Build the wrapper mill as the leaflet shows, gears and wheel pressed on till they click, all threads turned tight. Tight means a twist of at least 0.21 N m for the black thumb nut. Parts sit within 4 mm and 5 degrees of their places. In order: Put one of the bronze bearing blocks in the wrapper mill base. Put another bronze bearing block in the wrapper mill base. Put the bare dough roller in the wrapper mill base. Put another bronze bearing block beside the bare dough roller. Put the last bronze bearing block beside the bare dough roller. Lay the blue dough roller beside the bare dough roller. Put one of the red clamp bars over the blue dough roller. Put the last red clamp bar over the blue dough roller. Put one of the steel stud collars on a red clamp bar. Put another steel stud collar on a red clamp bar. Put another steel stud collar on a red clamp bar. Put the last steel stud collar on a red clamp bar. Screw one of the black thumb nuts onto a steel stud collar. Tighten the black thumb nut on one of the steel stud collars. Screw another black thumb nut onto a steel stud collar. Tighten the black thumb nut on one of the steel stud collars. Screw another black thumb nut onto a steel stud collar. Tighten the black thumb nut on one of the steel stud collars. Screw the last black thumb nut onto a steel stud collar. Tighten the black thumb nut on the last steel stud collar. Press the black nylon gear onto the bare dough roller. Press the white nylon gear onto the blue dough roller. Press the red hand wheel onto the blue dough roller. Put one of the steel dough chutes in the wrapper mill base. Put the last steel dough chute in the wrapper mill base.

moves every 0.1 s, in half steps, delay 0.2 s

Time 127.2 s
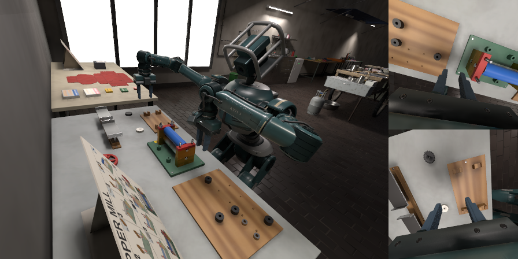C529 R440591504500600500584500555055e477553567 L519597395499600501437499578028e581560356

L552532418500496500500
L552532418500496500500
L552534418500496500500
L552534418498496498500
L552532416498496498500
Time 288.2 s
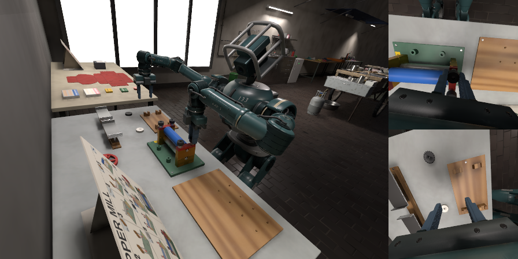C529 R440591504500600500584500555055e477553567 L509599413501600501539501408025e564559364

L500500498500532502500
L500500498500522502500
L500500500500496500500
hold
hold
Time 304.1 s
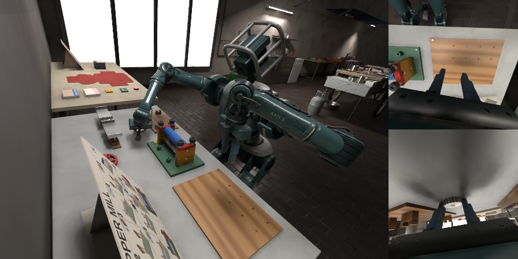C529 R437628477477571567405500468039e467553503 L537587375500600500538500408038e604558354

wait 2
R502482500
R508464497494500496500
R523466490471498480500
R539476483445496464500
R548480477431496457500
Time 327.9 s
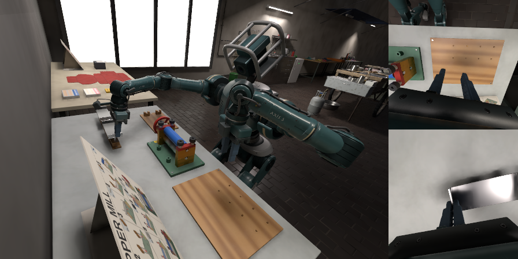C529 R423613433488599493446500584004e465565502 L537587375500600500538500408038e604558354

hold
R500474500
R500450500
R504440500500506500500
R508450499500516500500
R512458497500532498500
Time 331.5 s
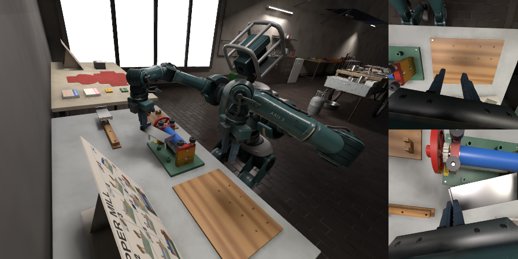C529 R456598430509599508577498436003e470551497 L537587375500600500538500408038e604558354

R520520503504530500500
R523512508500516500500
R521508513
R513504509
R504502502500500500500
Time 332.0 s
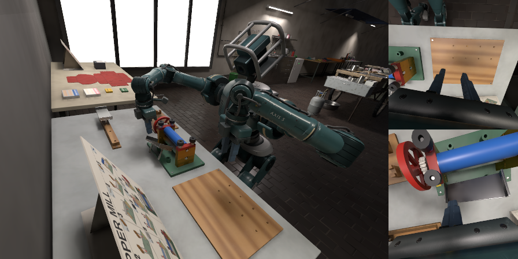C529 R461604431512599508555500417000e468553499 L537587375500600500538500408038e604558354

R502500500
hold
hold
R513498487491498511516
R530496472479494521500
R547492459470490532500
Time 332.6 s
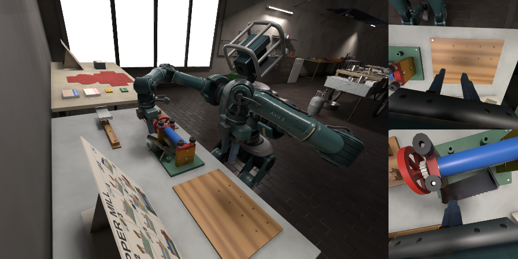C529 R463604431512599508555500417000e468553501 L537587375500600500538500408038e604558354

R557492450464488537500
R555490450464488537500
R545490459470492530500
R534494470477494522500
R521496481487496513500
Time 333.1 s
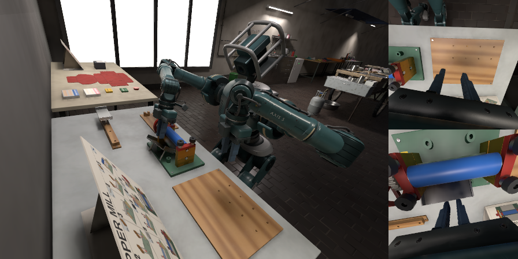C529 R475602420483597481563496422016e469547504 L537587375500600500538500408038e604558354

R509498491494498506500
hold
hold
hold
hold
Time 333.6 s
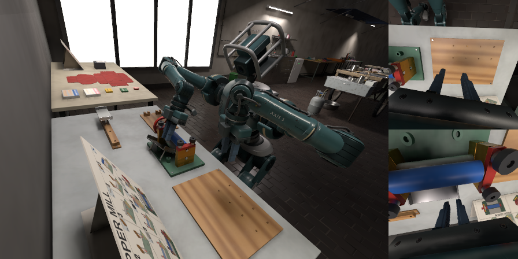C529 R480601416472591469566495425016e470545503 L537587375500600500538500408038e604558354

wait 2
R514514493496500498500
R525528488492500495500
R523538486
R513538489496500498500
R505534492
R500524496
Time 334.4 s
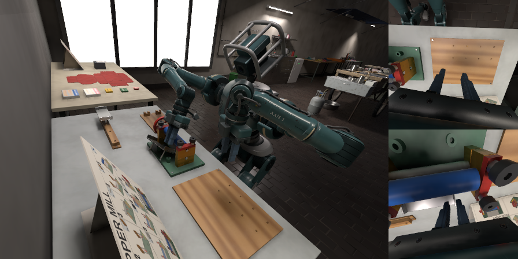C529 R484607414474590466566490425016e470547501 L537587375500600500538500408038e604558354

R498514498
hold
hold
R500498500500500500484
Re502492502
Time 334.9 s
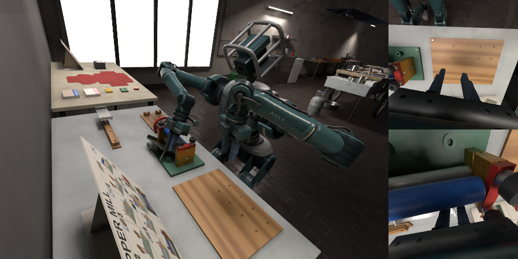C529 R484612413475590465566489425016e469550500 L537587375500600500538500408038e604558354

hold
R500500500
hold
hold
R489488493
R479474483
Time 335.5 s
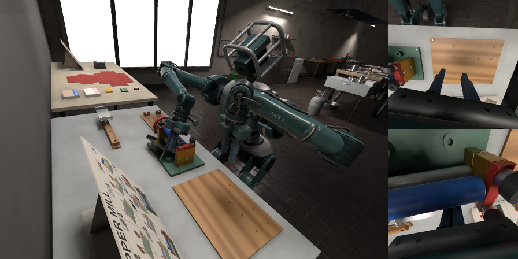C529 R484612413475590465565489425003e470549500 L537587375500600500538500408038e604558354

R475468480500500500500
R478468477502502500500
R488476465512502493500
R501484456519504485500
R509494461523504480500
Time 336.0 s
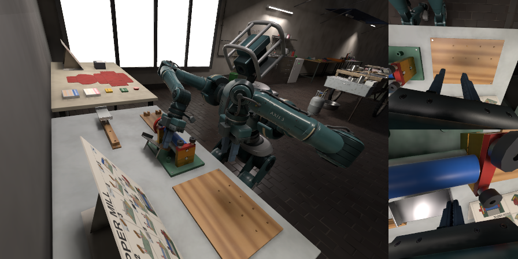C529 R479606408475590465565489425003e470549499 L537587375500600500538500408038e604558354

R510496473525504478500
R509498489528506474500
R510500499532508470500
R508500505532508470500
R506498506528506474500
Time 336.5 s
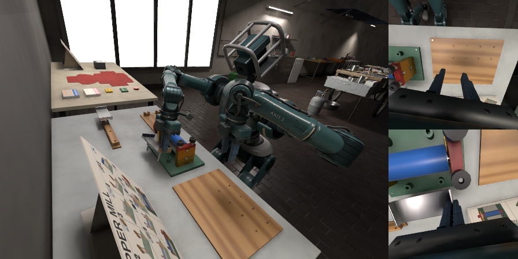C529 R481604400494599487560493420003e478552482 L537587375500600500538500408038e604558354

R504498506523504480500
R502498504515502489500
R500498502506502496500
hold
R500500500502500500500
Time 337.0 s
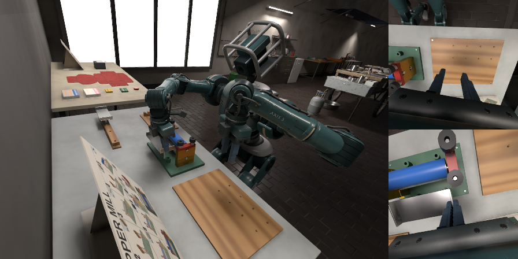C529 R483604401517598510555499417003e487558469 L537587375500600500538500408038e604558354

R500500500
hold
hold
hold
hold
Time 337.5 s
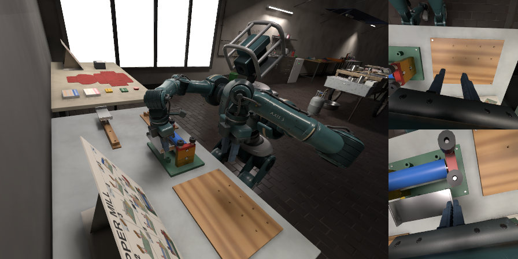C529 R483604401518598511555500417003e488558468 L537587375500600500538500408038e604558354

R502498502
R504498506500500502500
R507498508
R509498507500500502500
R509498507500500502500
R509498507500502502500
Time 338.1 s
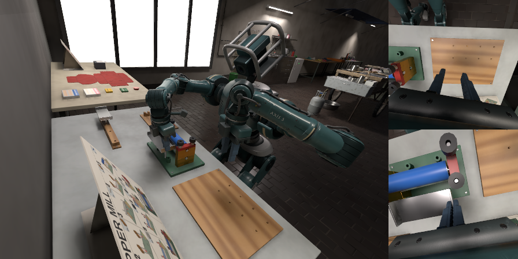C529 R484604402517598511555500416003e486558470 L537587375500600500538500408038e604558354

R509498507498502502500
R509498507498500504500
R507500508
R506504506
R504508504
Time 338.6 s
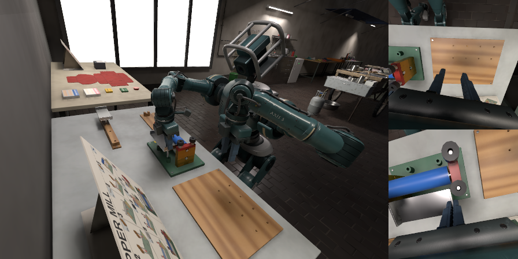C529 R486604404514599509555500416003e483556474 L537587375500600500538500408038e604558354

R500508500
R500508500
R502508500
R500508500
R500508502
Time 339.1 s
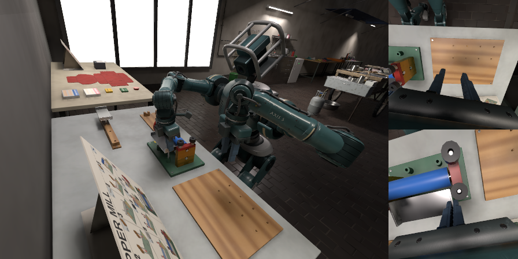C529 R487606405514599509555500416003e482557474 L537587375500600500538500408038e604558354

R500508502
R500508500
R500510500
R500510500
R500508500
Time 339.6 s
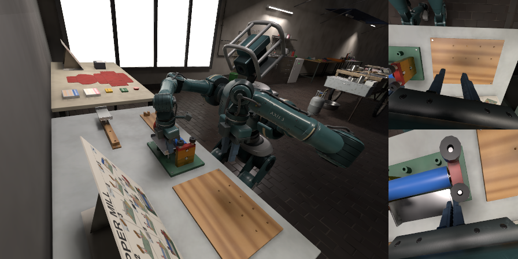C529 R487609405514599509554500416003e482558475 L537587375500600500538500408038e604558354

R500508500
R500506500
hold
hold
R500500502500500500512
